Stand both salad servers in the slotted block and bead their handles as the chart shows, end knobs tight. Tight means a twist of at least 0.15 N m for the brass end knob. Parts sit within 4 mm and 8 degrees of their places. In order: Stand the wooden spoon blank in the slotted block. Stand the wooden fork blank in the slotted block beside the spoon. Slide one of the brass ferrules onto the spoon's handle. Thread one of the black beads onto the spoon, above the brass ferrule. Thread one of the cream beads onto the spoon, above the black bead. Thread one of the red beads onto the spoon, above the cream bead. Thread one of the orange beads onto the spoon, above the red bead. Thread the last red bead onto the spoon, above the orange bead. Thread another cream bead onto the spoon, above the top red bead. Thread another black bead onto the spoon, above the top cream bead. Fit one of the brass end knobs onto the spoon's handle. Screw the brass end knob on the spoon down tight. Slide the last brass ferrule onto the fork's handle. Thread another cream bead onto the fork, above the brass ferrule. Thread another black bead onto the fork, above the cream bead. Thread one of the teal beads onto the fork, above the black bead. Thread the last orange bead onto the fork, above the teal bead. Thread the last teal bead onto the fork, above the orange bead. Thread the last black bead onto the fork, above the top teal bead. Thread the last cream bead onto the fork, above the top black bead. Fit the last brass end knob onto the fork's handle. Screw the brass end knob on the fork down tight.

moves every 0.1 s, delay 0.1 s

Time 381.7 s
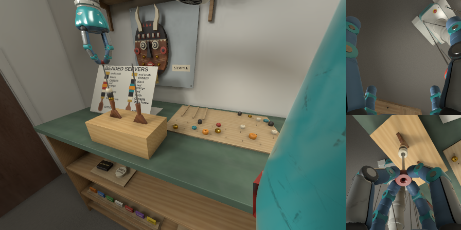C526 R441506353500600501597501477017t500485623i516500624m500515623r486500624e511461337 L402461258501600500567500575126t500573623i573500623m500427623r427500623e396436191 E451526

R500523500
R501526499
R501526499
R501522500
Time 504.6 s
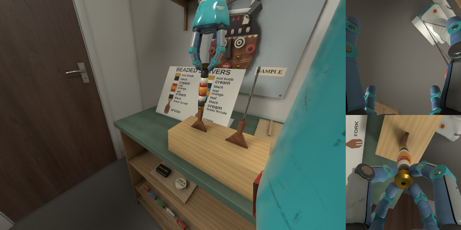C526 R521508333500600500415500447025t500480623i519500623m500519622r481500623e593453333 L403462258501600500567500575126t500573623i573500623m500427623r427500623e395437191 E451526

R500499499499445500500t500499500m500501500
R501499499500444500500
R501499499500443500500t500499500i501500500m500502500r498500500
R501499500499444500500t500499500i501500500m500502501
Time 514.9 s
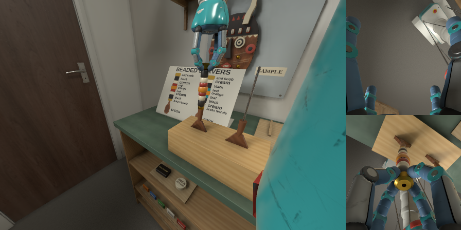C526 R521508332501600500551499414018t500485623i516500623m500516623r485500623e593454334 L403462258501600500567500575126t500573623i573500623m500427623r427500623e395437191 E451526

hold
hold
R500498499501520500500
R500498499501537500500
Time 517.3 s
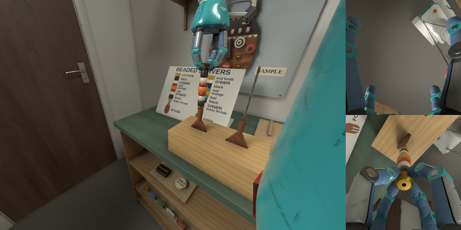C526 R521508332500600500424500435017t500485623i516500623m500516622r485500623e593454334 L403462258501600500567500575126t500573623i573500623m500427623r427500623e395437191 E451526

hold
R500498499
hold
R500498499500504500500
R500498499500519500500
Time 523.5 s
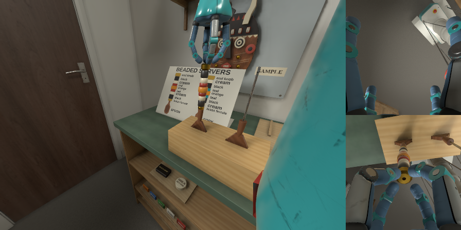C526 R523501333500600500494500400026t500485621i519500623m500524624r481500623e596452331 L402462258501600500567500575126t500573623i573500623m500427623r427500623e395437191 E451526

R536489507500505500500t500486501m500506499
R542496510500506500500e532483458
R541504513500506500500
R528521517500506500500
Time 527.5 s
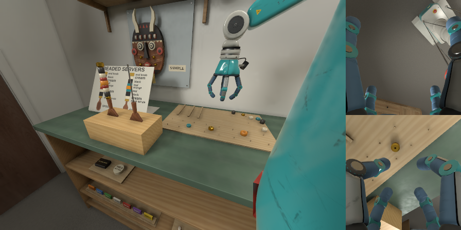C526 R547536356500600500466500406050t500468623i532500623m500532623r468500623e604450323 L403462258501600500567500575126t500573623i573500623m500427623r427500623e395437191 E451526

R509503506500502500500 B500500500
R519509514500504500500
R527513520500506500500
R532515524500507500500
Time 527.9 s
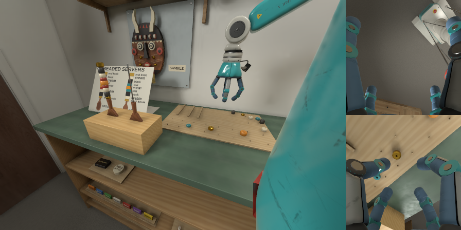C526 R552538360500600500463500407050t500468623i532500623m500532623r468500623e604449323 L403462258501600500567500575126t500573623i573500623m500427623r427500623e395437191 E451526

R536517527500508500500
R539519530500508500500
R540519531500509500500
R541520530500509500500
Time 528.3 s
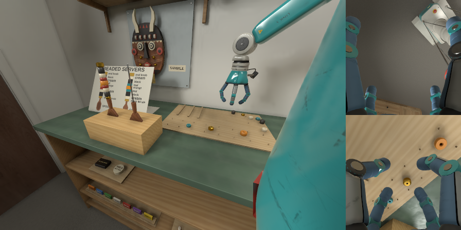C526 R568547373500600500452500412050t500468623i532500623m500532623r468500623e604451324 L403462258501600500567500575126t500573623i573500623m500427623r427500623e395437191 E451526

R541520530500509500500
R540520531501509500500
R539519530501508500500
R538518529500508500500
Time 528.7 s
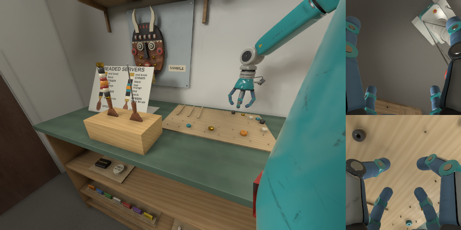C526 R588557388500600500439500421050t500468623i532500623m500532623r468500623e600460331 L403462258501600500567500575126t500573623i573500623m500427623r427500623e395437191 E451526

R533515525500507500500
R527513521501506500500
R521509516501505500500
R516506512500504500500
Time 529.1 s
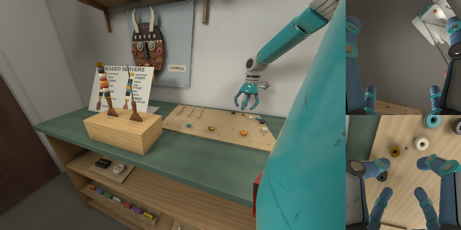C526 R599563396499600500433500426050t500468623i532500623m500532623r468500623e598469335 L403462258501600500567500575126t500573623i573500623m500427623r427500623e395437191 E451526

R509503506
hold
hold
R501498500
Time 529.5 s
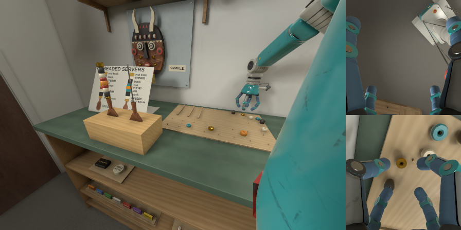C526 R603564399500600500431499428050t500468623i532500623m500532623r468500623e596474337 L403462258501600500567500575126t500573623i573500623m500427623r427500623e395437191 E451526

hold
R500499500
hold
hold
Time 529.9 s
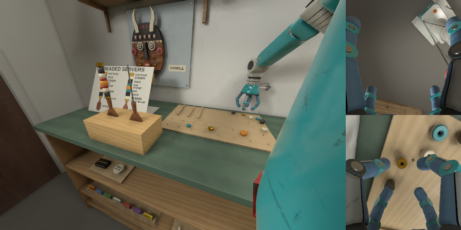C526 R603564399500600500431500428050t500468623i532500623m500532623r468500623e596474337 L403462258501600500567500575126t500573623i573500623m500427623r427500623e395437191 E451526

R500499500
R500500500
hold
hold
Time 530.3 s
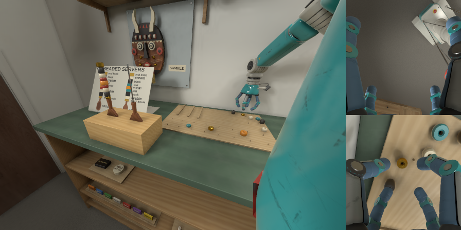C526 R603564399500600500431500428050t500468623i532500623m500532623r468500623e596474337 L403462258501600500567500575126t500573623i573500623m500427623r427500623e395437191 E451526

hold
R500504500501502499500t500504500i496500500m500496500r504500500
R500511501501503499500
R500515501500503500500t500504500i496500500
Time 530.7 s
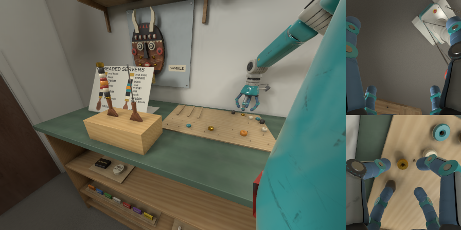C526 R602567399500600501429501429045t500471623i530500623m500530623r471500623e595476337 L403462258501600500567500575126t500573623i573500623m500427623r427500623e395437191 E451526

R501516501500503500500t500504500i496500500m500496500r504500500
R501515500500502500500t500504500i496500500m500496500r504500500
R500512499t500504500i496500500m500496500
R500508500t500504500i496500500m500496500r504500500
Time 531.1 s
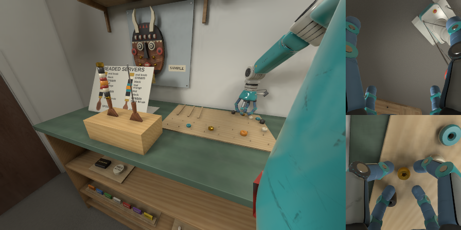C526 R603573399500600500427500431037t500475623i526500623m500526623r474500623e594481338 L403462258501600500567500575126t500573623i573500623m500427623r427500623e395437191 E451526

R501505500t500504500i496500500m500496500r504500500
Rt500504500i496500500m500496500
Rt500504500i496500500m500496500r504500500
Rt500504500i496500500m500496500r504500500
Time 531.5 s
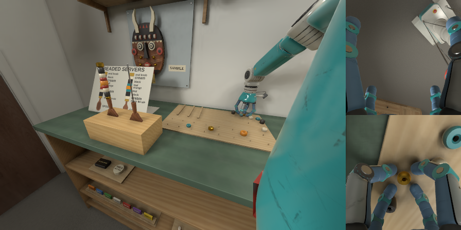C526 R603575400500600500427501431028t500480623i522500623m500522623r478500623e593483339 L403462258501600500567500575126t500573623i573500623m500427623r427500623e395437191 E451526

Rt500504500i496500500m500496500
Rt500504500i496500500m500496500r504500500
Rt500504500i496500500m500496500r504500500
Rt500504500i496500500m500496500r504500500
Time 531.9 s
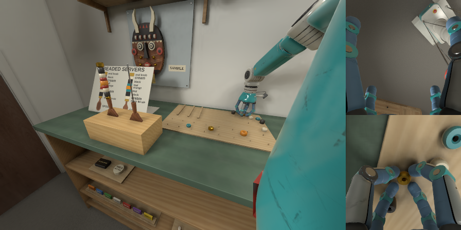C526 R603575400500600500427501431019t500485623i518500623m500517623r482500623e593483339 L403462258501600500567500575126t500573623i573500623m500427623r427500623e395437191 E451526

R500500500t500504500i496500500m500496500r504500500
Ri495500500m500495500r504500500
Rt500499500i499500500m500501500r504500500
R500499500m500501500r505500500
R500498500t500504498i495500497m500494497r504500498
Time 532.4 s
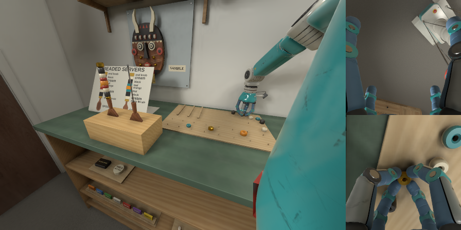C526 R603575400500600500427501431016t500486623i515500624m500516624r486500623e593483339 L403462258501600500567500575126t500573623i573500623m500427623r427500623e395437191 E451526

R500492499t500508497i490500496m500489496r508500496
R500485499t500506497i491500496m500491496r506500496
R497477498t500505498m500492497
R493472497
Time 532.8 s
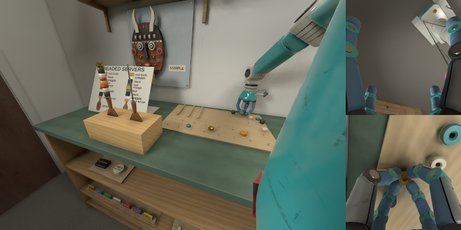C526 R602572399500600500427501431013t500488623i515500623m500515623r488500623e594480338 L403462258501600500567500575126t500573623i573500623m500427623r427500623e395437191 E451526

R487471494500496500500
R480474491500490500500m500492496
R471475488500482500500
R464475486500475500500t500506497i491500496m500491496r507500497
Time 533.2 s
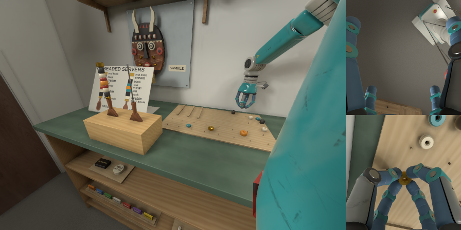C526 R596561397500600501432501426013t500488623i515500623m500515623r487500623e597469335 L403462258501600500567500575126t500573623i573500623m500427623r427500623e395437191 E451526

R457472483500472500500
R451469481499471501500
R449467480499471501500
R449467480500471500500
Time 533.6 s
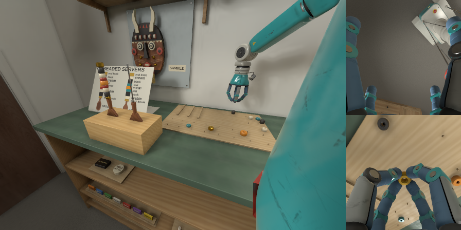C526 R578549390500600501466501406013t500488623i514500623m500515623r487500623e599459331 L403462258501600500567500575126t500573623i573500623m500427623r427500623e395437191 E451526

R449467481500471500500
R449468480500471500500
R449468480499471500500
R449468480499471500500
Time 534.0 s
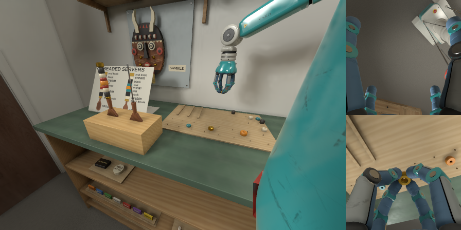C526 R555535382500600501509501400013t500488623i514500623m500515623r487500623e599456330 L403462258501600500567500575126t500573623i573500623m500427623r427500623e395437191 E451526

R448468480500471501500
R448468480500471501500e481504514
R449467480499471500500e475504517
R449467481500471500500
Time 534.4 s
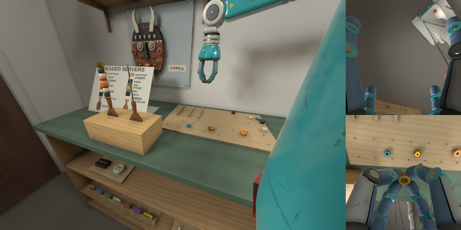C526 R530520373500600501556501417013t500488623i514500623m500515623r487500623e590458337 L403462258501600500567500575126t500573623i573500623m500427623r427500623e395436191 E451526

R454471483500470500500
R461475485500469500500
R469480487499467500500m499491496r506500497
R473484489499467500500m499491496
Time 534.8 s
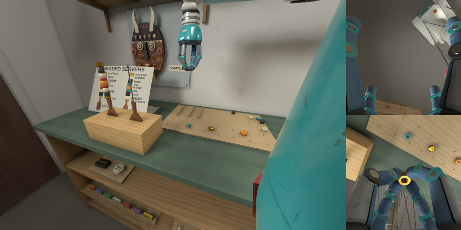C526 R512510366500600501584500445013t500488623i514500623m500515623r487500623e581459342 L403462258501600500567500575126t500573623i573500623m500427623r427500623e395436191 E451526

R466483486500471500500m499491496
R456480483500476500500m499491496
R448480480500480500500m499491496e451499509
R446483479500482500500m499491496e449496505
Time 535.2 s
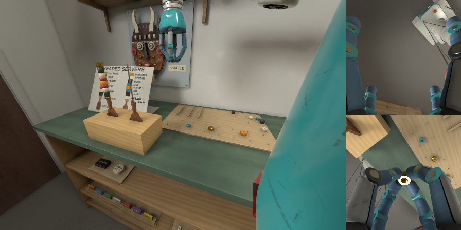C526 R494501359500600500599500490013t500488623i514500623m500515623r487500623e561461348 L403462258501600500567500575126t500573623i573500623m500427623r427500623e395436191 E451526

R450487480500484500500m499491496e449499502
R456491482500487500500m498491496e454501499
R462495485501489501500m498491495e462501497
R468496487501490501500m498490495e469498495
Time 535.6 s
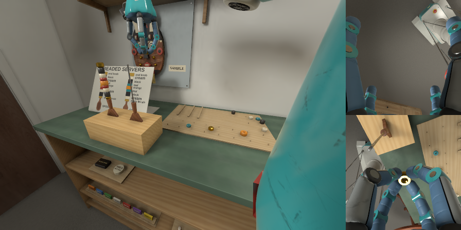C526 R475497352501600500599500510013t500488623i514500623m500515623r487500623e545460348 L403462258501600500567500575126t500573623i573500623m500427623r427500623e395437191 E451526

R476497490500492500500m498491496e475498495
R483498492500493500500m498491496e482500496
R491499496m498491496
Rm498491496
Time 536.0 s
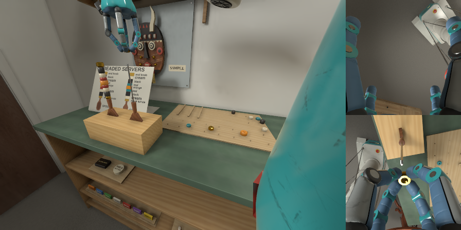C526 R463496348500600500597500523013t500488623i514500623m500514623r487500623e533459346 L403462258501600500567500575126t500573623i573500623m500427623r427500623e396436191 E451526

Rm498491496
Rm498491496
R501498499m498491496
Rm498491496
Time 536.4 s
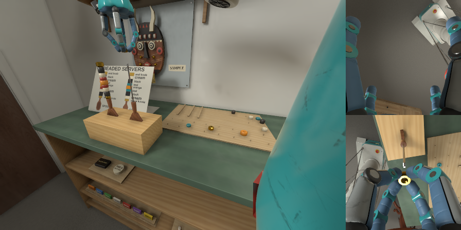C526 R462496348500600500597500524013t500488623i514500623m500514623r487500623e533460346 L403462258501600500567500575126t500573623i573500623m500427623r427500623e396436191 E451526

Rm498491496
R502498499m498490496
Rm498490496
R501498499t500507497m498490495
Rm498490495
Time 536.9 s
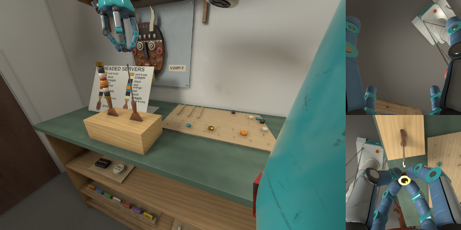C526 R463496348500600500597500524013t500488623i514500623m500514623r487500623e533459346 L403462258501600500567500575126t500573623i573500623m500427623r427500623e396436191 E451526

Rm498490495
R501501499m498491495
R502505499m498490495
R503510499m498490495
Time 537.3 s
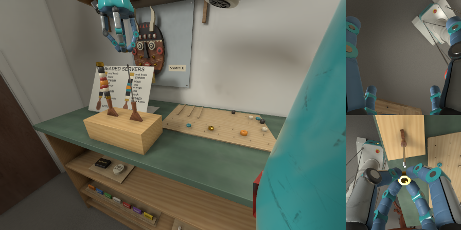C526 R463497347500600500597500524013t500488623i514500623m500514623r487500623e533460346 L403462258501600500567500575126t500573623i573500623m500427623r427500623e396436191 E451526

R502513499m498490495
R501513499m498490495
R501511499m498490495
R501511499m498490495
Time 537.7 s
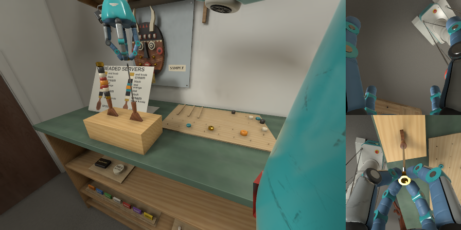C526 R463503347500600500597500524013t500488623i514500623m500514623r487500623e534462347 L403462258501600500567500575126t500573623i573500623m500427623r427500623e396436191 E451526

R501512499m498490495
R501515499i492500496m498491495
R500520499m498491495
R500524499m498491496
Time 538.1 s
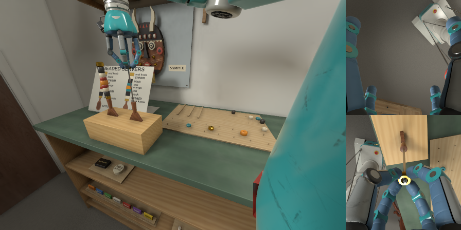C526 R463509347500600500597500524013t500488623i514500623m500514623r487500623e535465347 L403462258501600500567500575126t500573623i573500623m500427623r427500623e396436191 E451526

R501526500m497490496
R501524500m497490496
R501520499m497490496
R501513499m497490495
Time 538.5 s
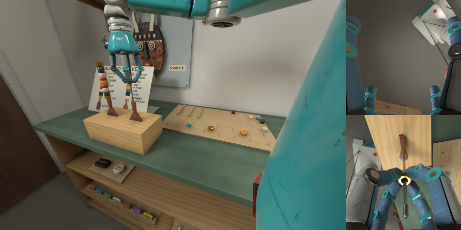C526 R463522347500600500597500524013t500488623i514500623m500515623r487500623e535471348 L403462258501600500567500575126t500573623i573500623m500427623r427500623e396436191 E451526

R501505499m497490495
Rm497490495
Rm497490495
Rm497490496
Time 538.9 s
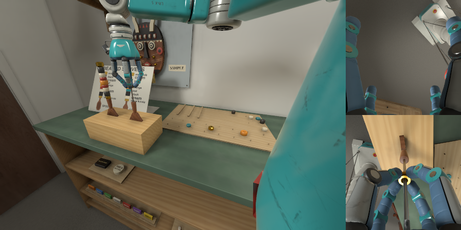C526 R463523347500600500597500524013t500488623i514500623m500514623r487500623e535472348 L403462258501600500567500575126t500573623i573500623m500427623r427500623e396436191 E451526

Rt500503498i496500498m499495498r503500498
R500497500t500501500i499500500m500499500r501500500
R500493500t500498500i501500500m500501500r499500500
R501486499t500497500i503500500m500503500r497500500
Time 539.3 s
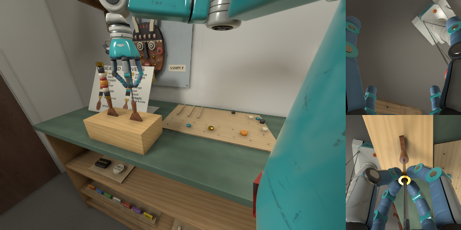C526 R463523347500600500597500524015t500487623i515500624m500515624r487500623e535472348 L403462258501600500567500575126t500573623i573500623m500427623r427500623e396436191 E451526

R501478499t500496500i504500500m500504500r496500500
R501469499t500491500i508500500m500508500r492500500
R502461500t500484500i515500500m500515500r484500500
R504453500t500484500i514500500m500514500r484500500
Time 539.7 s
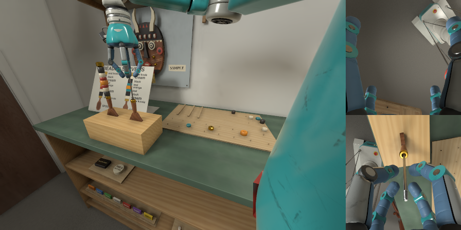C526 R463510347500600500597500524032t500478624i523500623m500523623r479500623e535466347 L403462258501600500567500575126t500573623i573500623m500427623r427500623e396436191 E451526

R516457502500507500500
R532470507500519500500
R548484512500527500500
R559496514500529500500
